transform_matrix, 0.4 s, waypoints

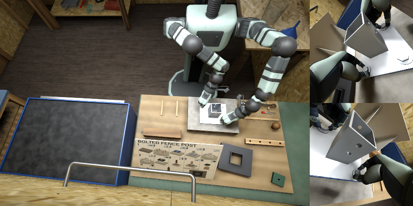R 457 6 94, 0 0 -100, 86 -50 0, 6, tips 13 27 105, 13 53 105, 5 38 52, -8 35 48. L 552 126 93, 0 -1 -100, -45 89 0, 7, tips 13 -27 105, 13 -53 105, 6 -38 53, -8 -35 47. Base. Camera 889 -161 1136, -38 -12 -92, -10 99 -9
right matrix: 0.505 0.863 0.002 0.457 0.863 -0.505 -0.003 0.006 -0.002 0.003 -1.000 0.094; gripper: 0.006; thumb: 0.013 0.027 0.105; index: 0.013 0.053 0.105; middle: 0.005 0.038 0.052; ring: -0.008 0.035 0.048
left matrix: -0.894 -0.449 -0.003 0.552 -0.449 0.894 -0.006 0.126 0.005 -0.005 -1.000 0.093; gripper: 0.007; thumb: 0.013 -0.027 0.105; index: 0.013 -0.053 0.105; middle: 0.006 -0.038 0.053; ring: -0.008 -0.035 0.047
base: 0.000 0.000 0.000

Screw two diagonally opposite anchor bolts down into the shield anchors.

right matrix: -0.207 0.978 -0.003 0.456 0.978 0.207 -0.002 0.006 -0.001 -0.003 -1.000 0.093; gripper: 0.007; thumb: 0.013 0.026 0.104; index: 0.013 0.056 0.105; middle: 0.005 0.037 0.054; ring: -0.008 0.034 0.050
left matrix: -0.365 -0.931 -0.009 0.552 -0.931 0.365 0.000 0.125 0.003 0.009 -1.000 0.093; gripper: 0.008; thumb: 0.012 -0.026 0.104; index: 0.013 -0.055 0.105; middle: 0.006 -0.037 0.055; ring: -0.008 -0.035 0.050
